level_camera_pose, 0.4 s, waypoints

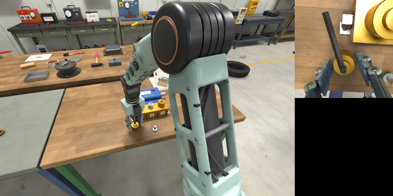R -66 570 439, 0 100 0, 84 0 55, 50. Base. Camera 1487, 0 65 76, 100 0 0
R483642360500600500584500555050 B500500500

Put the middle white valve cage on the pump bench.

R483639360500600500584500555054
